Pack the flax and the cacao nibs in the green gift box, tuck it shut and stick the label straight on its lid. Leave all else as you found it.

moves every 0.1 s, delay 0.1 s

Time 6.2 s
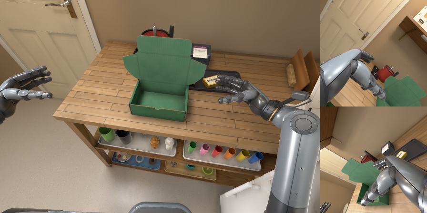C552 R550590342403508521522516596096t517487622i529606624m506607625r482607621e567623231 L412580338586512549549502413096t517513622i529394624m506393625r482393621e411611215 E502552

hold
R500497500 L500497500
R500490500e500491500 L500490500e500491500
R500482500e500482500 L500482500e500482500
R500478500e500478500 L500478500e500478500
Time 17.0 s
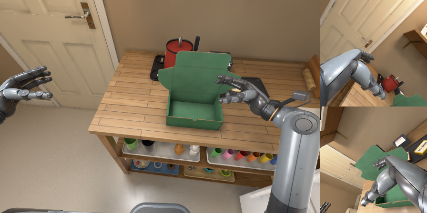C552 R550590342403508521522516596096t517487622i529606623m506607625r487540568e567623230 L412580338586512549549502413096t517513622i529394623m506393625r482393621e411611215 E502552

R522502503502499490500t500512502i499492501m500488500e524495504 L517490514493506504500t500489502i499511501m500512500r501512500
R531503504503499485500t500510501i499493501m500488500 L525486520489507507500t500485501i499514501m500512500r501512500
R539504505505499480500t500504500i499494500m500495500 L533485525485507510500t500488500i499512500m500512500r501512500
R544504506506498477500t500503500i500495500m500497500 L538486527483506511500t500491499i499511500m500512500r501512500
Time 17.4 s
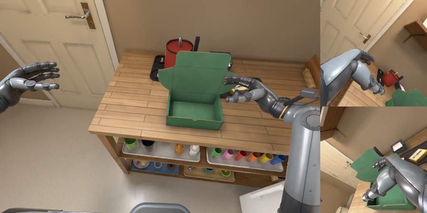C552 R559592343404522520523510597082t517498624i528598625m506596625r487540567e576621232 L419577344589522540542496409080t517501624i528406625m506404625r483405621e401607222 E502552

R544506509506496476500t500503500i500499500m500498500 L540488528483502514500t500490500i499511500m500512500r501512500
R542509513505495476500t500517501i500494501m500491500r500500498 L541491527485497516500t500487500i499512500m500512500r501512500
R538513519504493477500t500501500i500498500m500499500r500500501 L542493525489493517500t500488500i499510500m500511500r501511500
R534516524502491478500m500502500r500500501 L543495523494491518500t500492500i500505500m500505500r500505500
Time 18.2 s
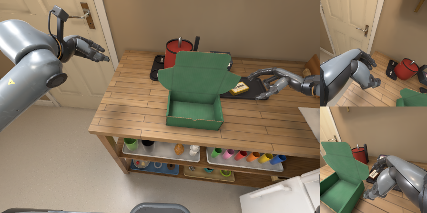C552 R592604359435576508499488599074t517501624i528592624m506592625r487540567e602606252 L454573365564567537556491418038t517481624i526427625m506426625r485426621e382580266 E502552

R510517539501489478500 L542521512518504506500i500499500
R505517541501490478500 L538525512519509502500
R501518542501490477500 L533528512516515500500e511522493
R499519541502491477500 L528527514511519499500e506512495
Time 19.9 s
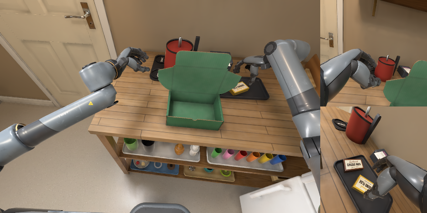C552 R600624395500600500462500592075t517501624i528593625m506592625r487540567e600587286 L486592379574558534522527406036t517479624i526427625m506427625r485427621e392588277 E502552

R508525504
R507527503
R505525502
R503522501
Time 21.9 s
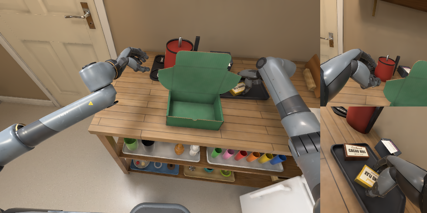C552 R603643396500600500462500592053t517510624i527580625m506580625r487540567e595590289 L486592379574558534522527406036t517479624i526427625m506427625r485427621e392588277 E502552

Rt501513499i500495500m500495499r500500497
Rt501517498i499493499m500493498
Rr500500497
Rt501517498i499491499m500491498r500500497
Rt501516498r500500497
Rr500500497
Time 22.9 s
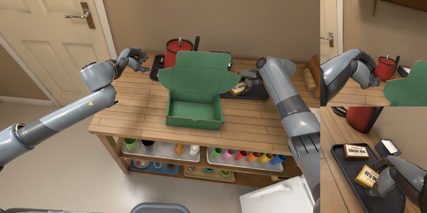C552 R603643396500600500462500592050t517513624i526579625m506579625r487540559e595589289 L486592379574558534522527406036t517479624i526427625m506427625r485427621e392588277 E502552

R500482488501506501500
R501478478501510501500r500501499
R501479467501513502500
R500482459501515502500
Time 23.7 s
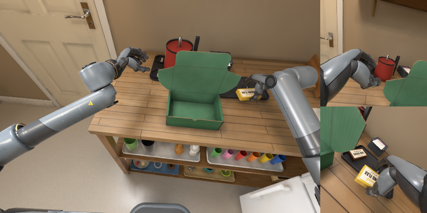C552 R602630372497600504493496600050t517513624i526579625m506579624r487542557e605601259 L486592379574558534522527406036t517479624i526427625m506427625r485427621e392588277 E502552

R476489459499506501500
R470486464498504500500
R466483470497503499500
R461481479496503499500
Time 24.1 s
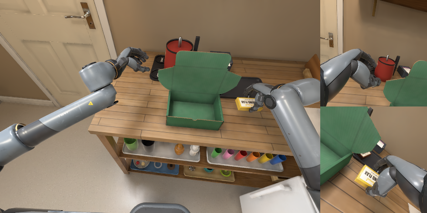C552 R593625354496600505503495600050t517513624i526579625m506579624r487542557e603606243 L486592379574558534522527406036t517479624i526427625m506427625r485427621e392588277 E502552

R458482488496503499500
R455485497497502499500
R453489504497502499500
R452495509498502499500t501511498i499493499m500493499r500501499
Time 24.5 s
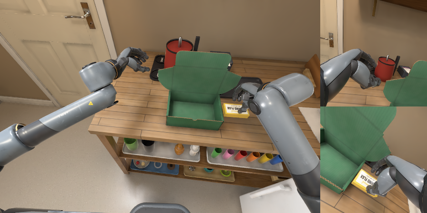C552 R575617348499600501508499600033t517523623i526573624m506573623r487542557e601608247 L486592379574558534522527406036t517479624i526427625m506427625r485427621e392588277 E502552

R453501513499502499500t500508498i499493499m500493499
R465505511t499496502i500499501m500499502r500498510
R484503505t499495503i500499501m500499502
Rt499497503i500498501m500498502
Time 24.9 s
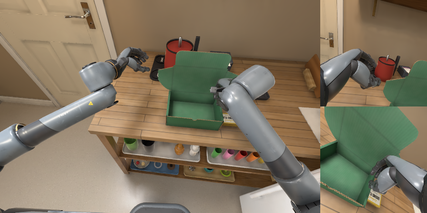C552 R557616352500600499511501599018t518532621i525566624m506566623r487542559e595609259 L486592379574558534522527406036t517479624i526427625m506427625r485427621e393588277 E502552

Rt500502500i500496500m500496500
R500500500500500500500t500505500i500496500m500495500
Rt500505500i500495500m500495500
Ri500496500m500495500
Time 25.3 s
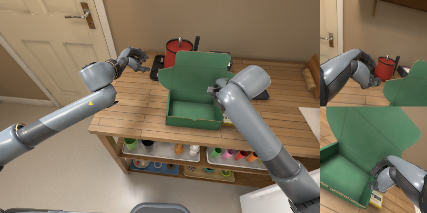C552 R556617352500600499510501599017t517530623i525563624m506563624r487540567e595609260 L486592379574558534522527406036t517479624i526427625m506427625r485427621e392588277 E502552

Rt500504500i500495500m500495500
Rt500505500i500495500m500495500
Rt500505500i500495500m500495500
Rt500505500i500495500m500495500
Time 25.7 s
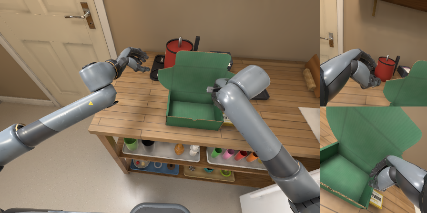C552 R556617352500600499510501599005t517536624i524558625m506557625r487540567e595609260 L486592379574558534522527406036t517479624i526427625m506427625r485427621e392588277 E502552

R501500499t500496500i500505500m500505500
R505501499t500489500i501512500m500513500
R510501498t500483500i502517500m500517500
R517502496t500482500i502517500m500518500
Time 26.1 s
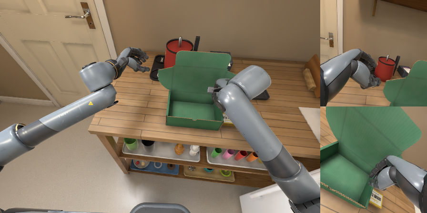C552 R557617352500600499511501599009t517534624i525560625m506560625r487540567e595609259 L486592379574558534522527406036t517479624i526427625m506427625r485427621e393588277 E502552

R522503495501499500500t500482500i502517500m500517500
R525504494t500482500i502517500m500517500
R525505494t500483500i502516500m500516500
R523507495
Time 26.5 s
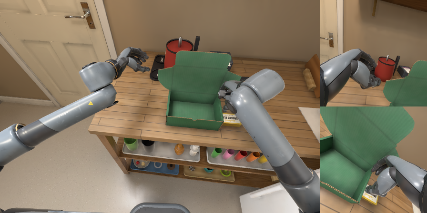C552 R565618350500600500510500600054t517512624i527583625m506582625r487540567e598609253 L486592379574558534522527406036t517479624i526427625m506427625r485427621e392588277 E502552

R520509496
R516513496
R512515497
R509517497
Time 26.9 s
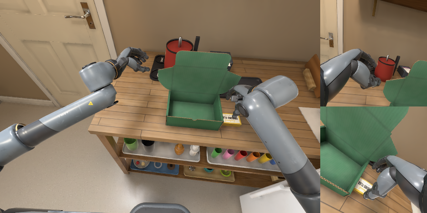C552 R574622348500600500510500600076t517501624i528593625m506593625r487540567e601608246 L486592379574558534522527406036t517479624i526427625m506427625r485427621e392588277 E502552

R507517498
R504516499
R502516499
R500516500
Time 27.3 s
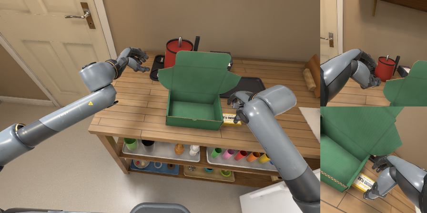C552 R577630348500600499510500600076t517500624i528593625m506593625r487540567e600609242 L486592379574558534522527406036t517479624i526427625m506427625r485427621e392588277 E502552

R500516500
R500517500
R500517500
R500517500
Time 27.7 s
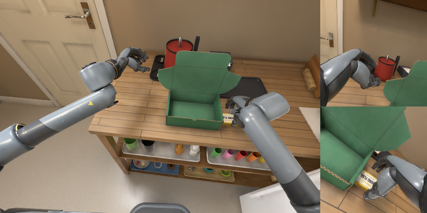C552 R577637347500600499510501600076t517500624i528593625m506593625r487540567e599610239 L486592379574558534522527406036t517479624i526427625m506427625r485427621e392588277 E502552

R500515500
R500511500
R500506500
R500503500
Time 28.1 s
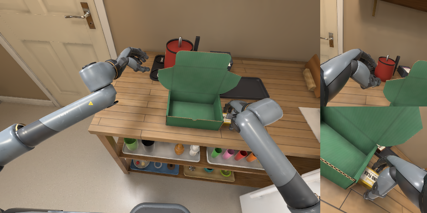C552 R577643347500600499510501600076t517500624i528593625m506593625r487540567e598611238 L486592379574558534522527406036t517479624i526427625m506427625r485427621e392588277 E502552

hold
hold
Rt500502500i500497500m500496500
Rt500503500i500496500m500495500
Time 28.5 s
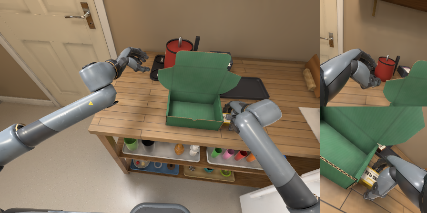C552 R577644348500600500510500600076t517500624i528593625m506593625r487540567e598611238 L486592379574558534522527406036t517479624i526427625m506427625r485427621e392588277 E502552

Rt500503500i500496500m500495500
Rt500503500i500495500m500495500
Rt500503500i500495500m500495500
Rt500503500i500495500m500495500
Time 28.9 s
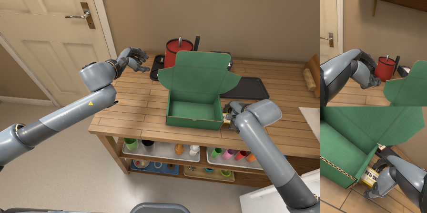C552 R577644348500600500510500600066t517504624i527587625m506586625r487540567e598611238 L486592379574558534522527406036t517479624i526427625m506427625r485427621e392588277 E502552

Rt500503500i500495500m500495500
Rt500503500i500495500m500495500
Rt500503500i500495500m500495500
Rt500503500i500495500m500495500
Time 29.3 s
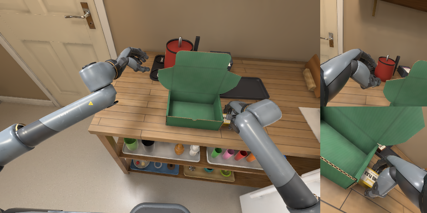C552 R577644348500600500510500600056t517507624i527580625m506580625r487540567e598611238 L486592379574558534522527406036t517479624i526427625m506427625r485427621e392588277 E502552

Rt500503500i500495500m500494500
Rt500499500i500498500m500500499
Rt500506500i500498500m500498499r500500499
Rt500514499i500495499m500495498r500500497
Rt501520498i499492499m500491498
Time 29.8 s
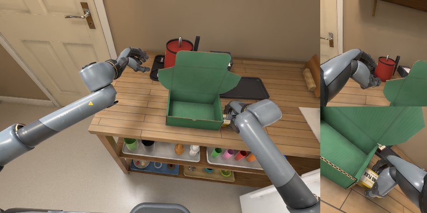C552 R577644348500600500510500600053t517508624i526577625m506577624r487540567e598611238 L486592379574558534522527406036t517479624i526427625m506427625r485427621e392588277 E502552

Rr500500497
Rt501520498i499489499m500489498r500500497
Ri499489498r500500497
Rr500500497
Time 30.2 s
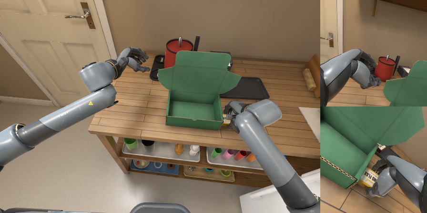C552 R577644348500600500510500600049t517511624i526576625m506576624r487540563e598611238 L486592379574558534522527406036t517479624i526427625m506427625r485427621e392588277 E502552

hold
Rr500501497
R500499499
R502496499
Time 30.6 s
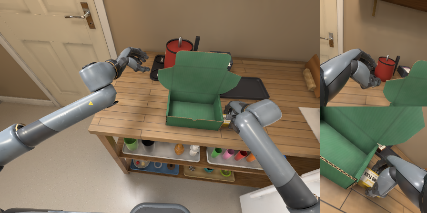C552 R577644347500600500510500600049t516510624i526576625m506576625r487541558e598611238 L486592379574558534522527406036t517479624i526427625m506427625r485427621e392588277 E502552

R504490499t502520498r500501499
R505480499
R505470499
R503463500
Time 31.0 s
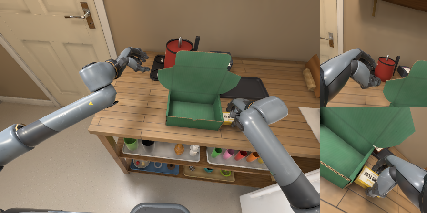C552 R579638347500600500510500600049t517510624i526576625m506576625r487542557e599610238 L486592379574558534522527406036t517479624i526427625m506427625r485427621e392588277 E502552

R498460501
R490461503e507494519
R481469505500501500500
R471480508
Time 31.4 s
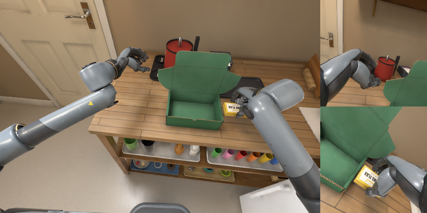C552 R577622348500600500510500600049t517510624i526576625m506576625r487542557e602608244 L486592379574558534522527406036t517479624i526427625m506427625r485427621e392588277 E502552

R464490511
R460497512
R460502512
R462506510
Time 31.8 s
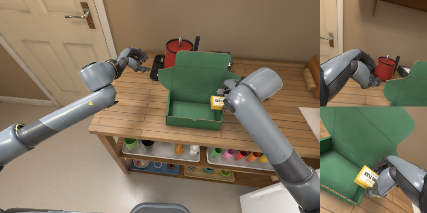C552 R561618352500600500511500599049t517510624i526576625m506576625r487542557e598608255 L486592379574558534522527406036t517479624i526427625m506427625r485427621e392588277 E502552

R467507508
R477506506
R487504504
R494502501
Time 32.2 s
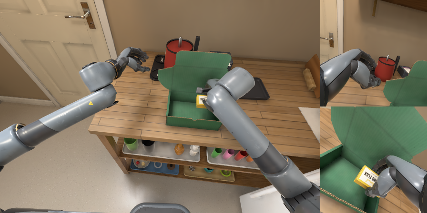C552 R549621356501600500511500599049t517510624i526576625m506576625r487542557e592610263 L486592379574558534522527406036t517479624i526427625m506427625r485427621e393588277 E502552

hold
hold
hold
R500505499
R500512499
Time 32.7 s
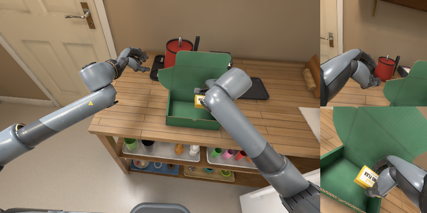C552 R548621356500600500510500599049t517510624i526576625m506576625r487542557e591610263 L486592379574558534522527406036t517479624i526427625m506427625r485427621e392588277 E502552

R499521498
R499528498
R500532499
R500532500
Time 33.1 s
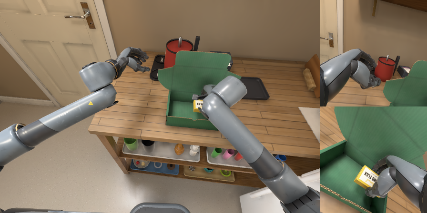C552 R548629355500600500510500599049t517510624i526576625m506576625r487542557e591612259 L486592379574558534522527406036t517479624i526427625m506427625r485427621e392588277 E502552

R500527500
R500520500
R500513499
R500507499t502515499i499493499m500493499
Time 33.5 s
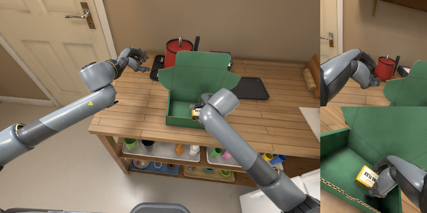C552 R548641355500600500510500599049t517510624i526576625m506576625r487542557e590613255 L486592379574558534522527406036t517479624i526427625m506427625r485427621e392588277 E502552

R500502500t501505500i500498500m500497500
Rt500499500i500501500m500501500
Rt500499500i500501500
Rt500499500i500502500m500502500
Rt500498500i500502500m500502500
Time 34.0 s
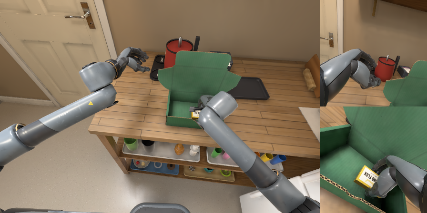C552 R548643355500600500510500599054t517507624i526578625m506578625r487542557e590614255 L486592379574558534522527406036t517479624i526427625m506427625r485427621e392588277 E502552

Rt500495500i501507500m500507500r500499501
Rt500493500i501510500m500511500r500499505
Rt500496500r500499505
Rt500501500r500499506
Ri500502500r500499505
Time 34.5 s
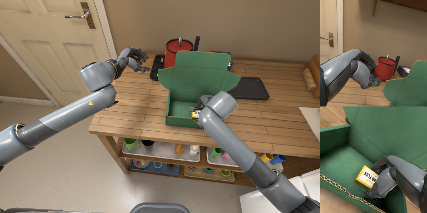C552 R548643355500600500510500599069t517502624i527587625m506588625r487541561e590614255 L486592379574558534522527406036t517479624i526427625m506427625r485427621e392588277 E502552

hold
Rr500500502
hold
hold
R500497499
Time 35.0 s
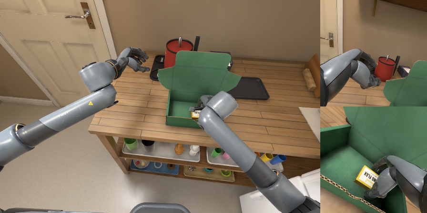C552 R548643355500600500510500599069t517504624i527589625m506589625r487540566e590614255 L486592379574558534522527406036t517479624i526427625m506427625r485427621e392588277 E502552

R500493499
R501485497501499501500
R503477495501498501500e509495500
R506468493501497502500t500505500i500498500m500497499r500500499
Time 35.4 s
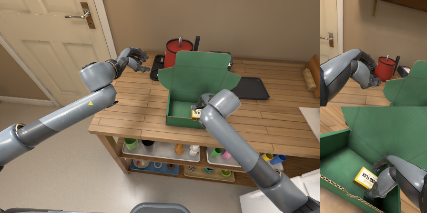C552 R548638354500600501509499600069t517504624i527589625m506589625r487540567e591613254 L486592379574558534522527406036t517479624i526427625m506427625r485427621e393588277 E502552

R508461492501496504500t500499500i500502500m500502500r500500501
R512457490501494505500i500502500r500500501
R516455489501492507500t500496500i500503500
R521456489502491509500
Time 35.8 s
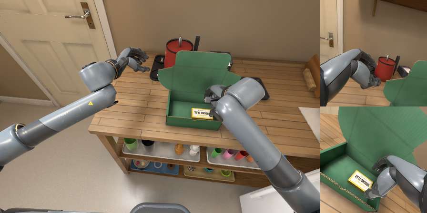C552 R552621351493600503502498600070t517504624i528590625m506590625r487540567e596610254 L486592379574558534522527406036t517479624i526427625m506427625r485427621e392588277 E502552

R525458490502489510500m500501500
R529460493503487511500
R532462496504486511500
R534466502505486511500
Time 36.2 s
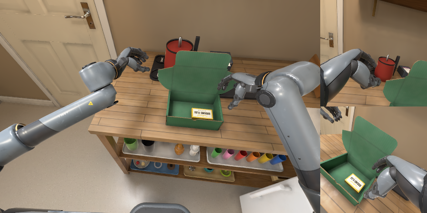C552 R563603347477597504486492599073t517502624i528591625m506591625r487540567e602607250 L486592379574558534522527406036t517479624i526427625m506427625r485427621e392588277 E502552

R535471509505485510500
R533478520506485506500
R529485529507486502500
R522496537508488497500
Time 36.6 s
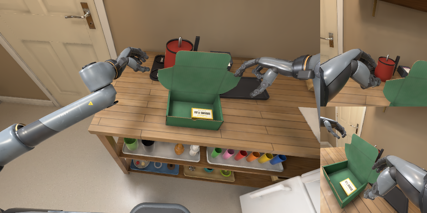C552 R577592354465593506466481592073t517502624i528591625m506591625r487540567e605603254 L486592379574558534522527406036t517479624i526427625m506427625r485427621e392588277 E502552

R516505542508489493500
R510513543507490490500
R506520543507491487500
R502527541507491485500
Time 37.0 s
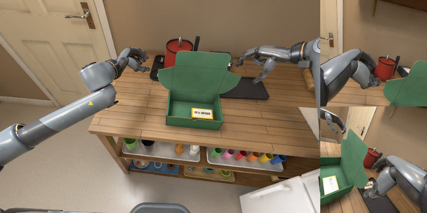C552 R584595371473596511448477582073t517502624i528591625m506592625r487540567e606596268 L486592379574558534522527406036t517479624i526427625m506427625r485427621e392588277 E502552

R500531538506489485500
R498536534506486486500
R497539530505484487500
R496542528504482489500
